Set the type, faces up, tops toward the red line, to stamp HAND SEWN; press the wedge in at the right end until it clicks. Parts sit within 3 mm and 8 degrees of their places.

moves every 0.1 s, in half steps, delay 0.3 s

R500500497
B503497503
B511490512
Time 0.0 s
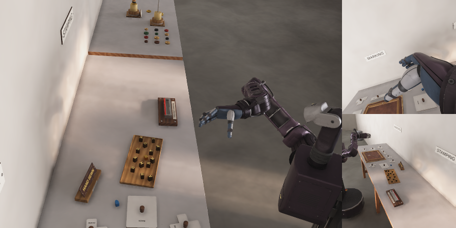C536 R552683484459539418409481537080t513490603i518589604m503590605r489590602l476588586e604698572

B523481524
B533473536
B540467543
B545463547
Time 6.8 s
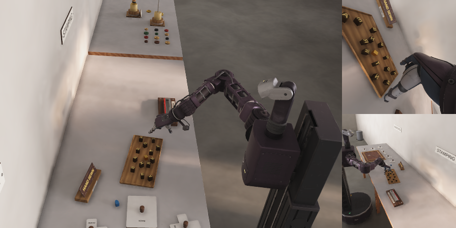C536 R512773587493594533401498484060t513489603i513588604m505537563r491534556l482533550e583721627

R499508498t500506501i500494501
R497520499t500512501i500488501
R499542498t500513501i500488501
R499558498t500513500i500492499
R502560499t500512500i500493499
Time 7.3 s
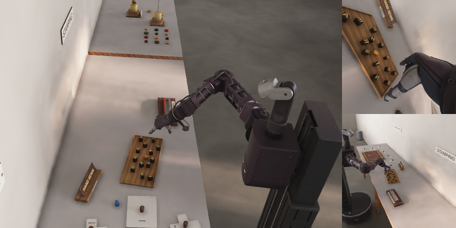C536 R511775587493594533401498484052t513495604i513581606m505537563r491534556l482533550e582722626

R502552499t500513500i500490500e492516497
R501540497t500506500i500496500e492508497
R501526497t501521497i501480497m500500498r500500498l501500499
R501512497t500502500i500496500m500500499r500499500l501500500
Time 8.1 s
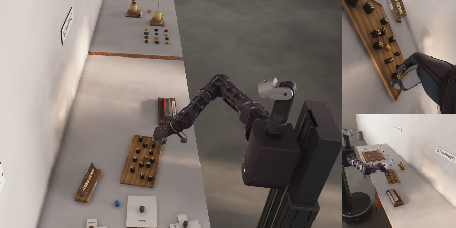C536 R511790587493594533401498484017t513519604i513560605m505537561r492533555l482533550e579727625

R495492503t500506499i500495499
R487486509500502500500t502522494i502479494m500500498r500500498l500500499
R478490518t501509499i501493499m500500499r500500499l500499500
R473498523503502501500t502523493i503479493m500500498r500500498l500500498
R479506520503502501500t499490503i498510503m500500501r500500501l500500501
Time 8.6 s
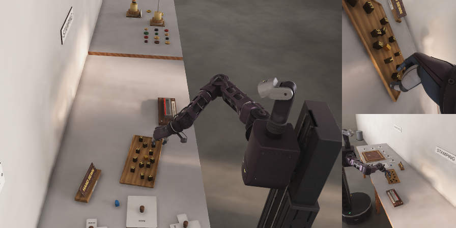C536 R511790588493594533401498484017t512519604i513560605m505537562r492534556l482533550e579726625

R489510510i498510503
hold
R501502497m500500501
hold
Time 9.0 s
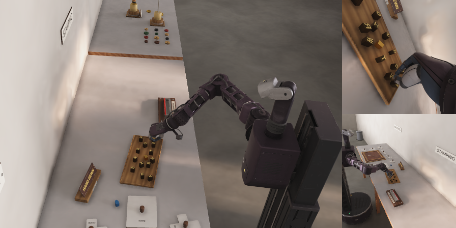C536 R506790592494594534401499486000t513531602i514549603m505537561r492534555l482533549e578726625

hold
Rt500499500
hold
hold
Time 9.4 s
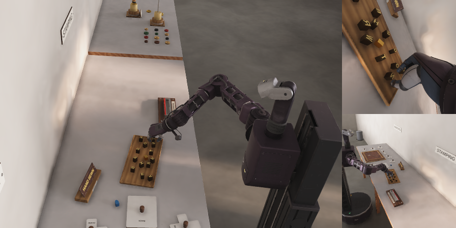C536 R506791592494594534401498486015t513520605i512559606m505537562r492534556l482533550e578727625

R499508498
R499520498500498500500
R499524498
R499520498
R499510498
R501504497
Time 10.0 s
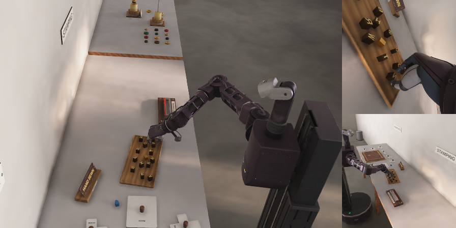C536 R506794592494594534401499485015t512520605i512559606m505537562r492534556l482533550e578728624

hold
hold
R502498499t500505500i500494500
hold
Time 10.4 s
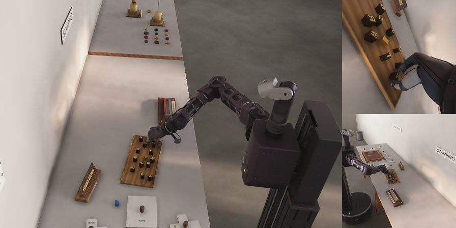C536 R505796592493594534401498485015t512520605i512559606m505537562r492534556l482533550e577729624

Rt500505500i500494500
Rt500505500i501493500
Rt500505500i501493500
Rt500502499i501496499
Rt501507498i501492497m500500498r500500498l500500498
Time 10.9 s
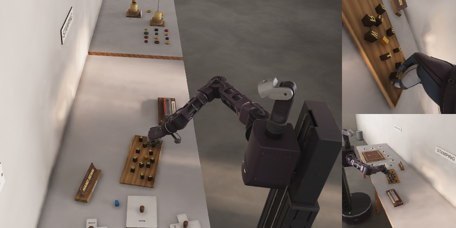C536 R505795592493594534401498485008t513524605i513553606m505537562r492534556l482533550e577729624

Rt501508497m500500497l501500498
Rt501511497i501491497r500500497
Rm500500497l501500498
Rt501509498m500500497r500500498
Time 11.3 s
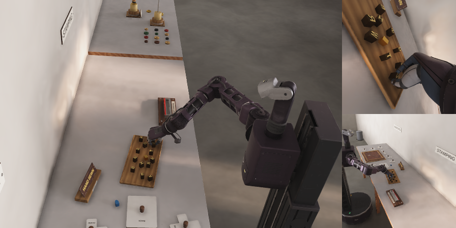C536 R505795592493594534401498485007t513524605i513551606m505537562r492534555l482533549e577729624

Rr500500498l500500498
hold
R501496497m500500497r500500498l500500498
R501484497
R501464502
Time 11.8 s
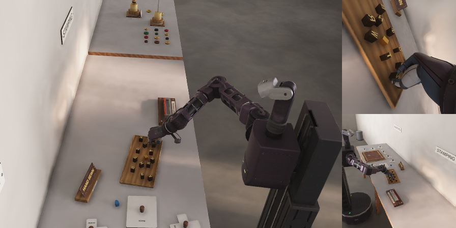C536 R505795592493594534401498485006t513525605i513551606m506537557r492533552l482533546e577729624

R506442517r500501498l500501499
R511426539500502500500
R520436575500504500500
R529458604500506500500
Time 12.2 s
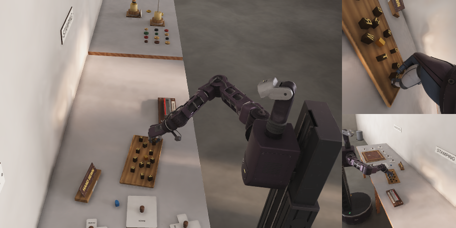C536 R506789594493594534401498485006t513525605i513551606m506537555r492533550l482533545e580726626

R535480621500506500500
R536492623500506500500
R534498624502506499500r500501499l500501499
R532500620502506499500
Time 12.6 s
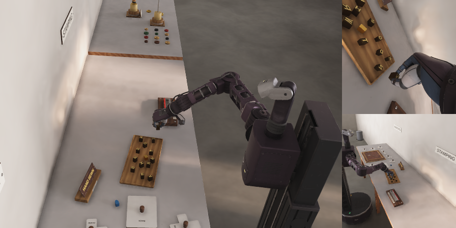C536 R511779614495594533401498489006t513525605i513551606m506537555r492534549l482534544e596725631

R531502612503506501500
R528502598503506501500
R523506580
R518512558500502500500
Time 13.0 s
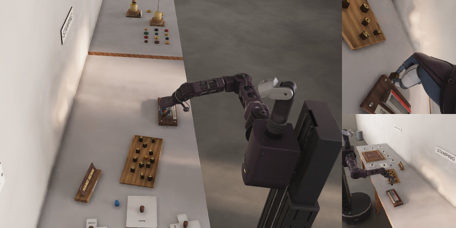C536 R518779640496594534400499493006t513525605i513551606m506537555r492535548l482535544e609727632

R511516526
R504518500
R501512493
R499504494
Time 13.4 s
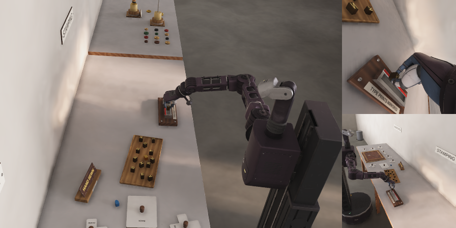C536 R522782653497594534400498495006t513525605i513551606m506537555r492535548l482535544e612727632

hold
hold
hold
R503500496501502502500
R505500493502506504500
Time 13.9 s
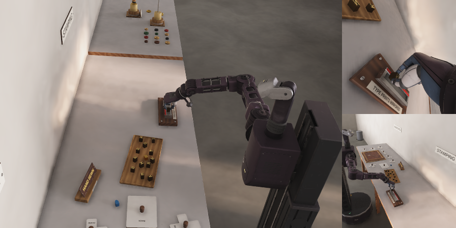C536 R522784652497594534400498495006t513525605i513551606m506537555r492535548l482535544e611728632

R507502492502506504500
R504502494
R502506495
R500508496
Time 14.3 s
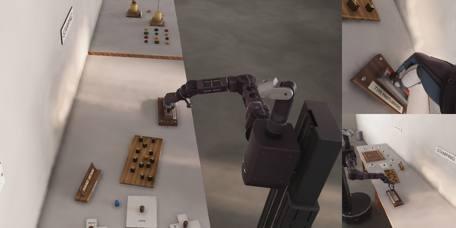C536 R523784651496594535400497498006t513525605i513551606m506537555r492535548l482535544e613728632

R502508495
R501508493
R501510493
R499508494
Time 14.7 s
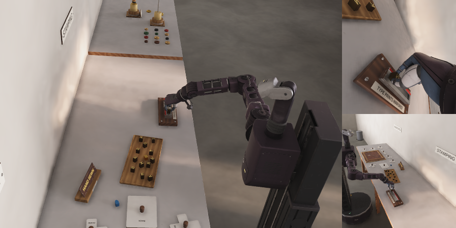C536 R523786651496594535400496498006t513525605i513551606m506537555r492535548l482535544e613728632

R499498498
hold
R500498500
hold
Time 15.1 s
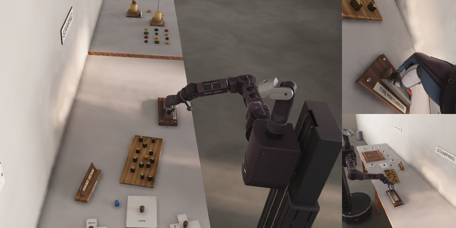C536 R523786650496594535400496498006t512525604i513551606m506537555r492535548l482535544e612728632

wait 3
R501502497
R501504497498500501500
R501506497
R501508497
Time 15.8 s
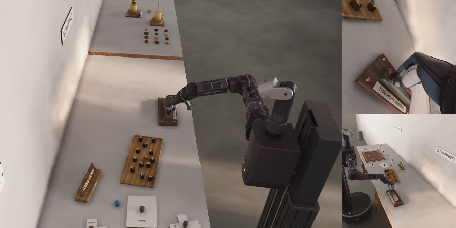C536 R523786650496594535400496498006t513525605i513551606m506537555r492535548l482535544e613728632

R499500498
hold
hold
hold
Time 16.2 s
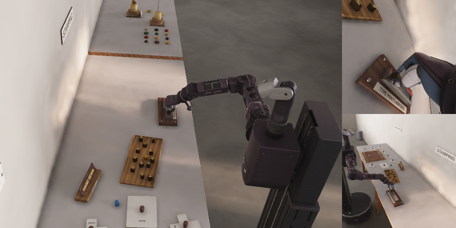C536 R523787650495594534400496498006t512525604i513551606m506537555r492535548l482535544e613728632

hold
hold
hold
R501500497499498498500
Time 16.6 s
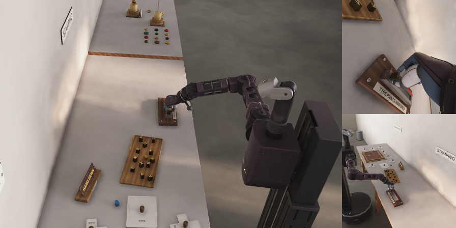C536 R523787650496594534400496498006t512525605i513551606m506537555r492535548l482535544e613728632

R501504497501498497500t502510498
R501506497502498499500
R500508496
R501508497
R500498500
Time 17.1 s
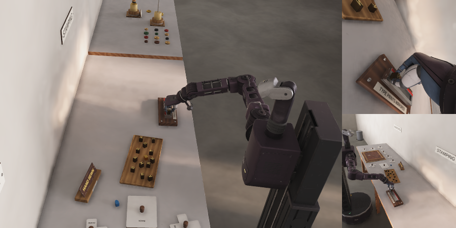C536 R523787650496594534400497497006t512525605i513551606m506537555r492535548l482535544e612728632

hold
hold
hold
hold
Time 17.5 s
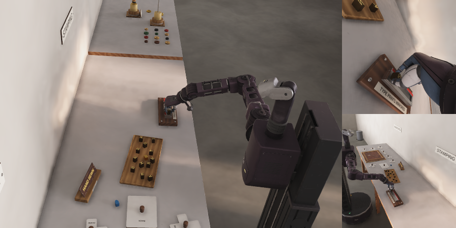C536 R523787650496594534400497496006t513525605i513551606m506537555r492535548l482535544e612728632

hold
R501500497
R501502497
R500504496
R500506496
R502508495
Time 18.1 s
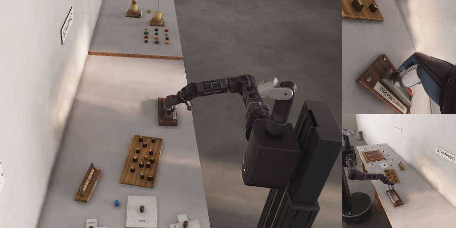C536 R523787650496594534400497496006t513525605i513551606m506537555r492535548l482535544e612728632

R499500498
R500498500t503509498
hold
hold
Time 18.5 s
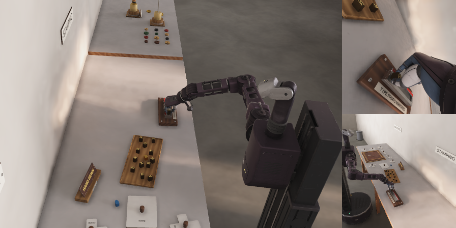C536 R524787650496594534400497497006t512525605i513551606m506537555r492535548l482535544e612728632

hold
hold
R500500500
R499498503500496500500
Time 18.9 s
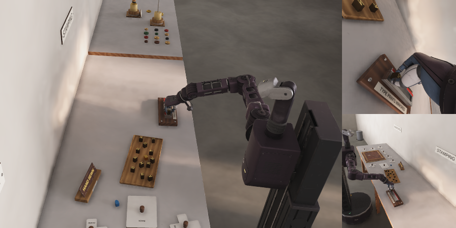C536 R523787650496594534400497496006t513525605i513551606m506537555r492535548l482535544e612728632

R497498504501492502500
R496500502
R499504498500498500500
R500506496
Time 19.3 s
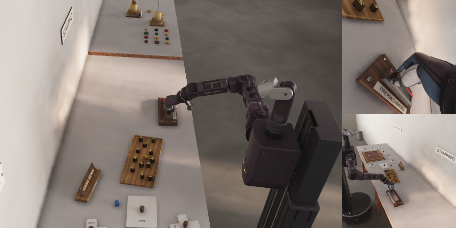C536 R523787651495594534400497494006t514525605i513551606m506537555r492535548l482535544e612728632

R500506496
hold
R501502497
hold
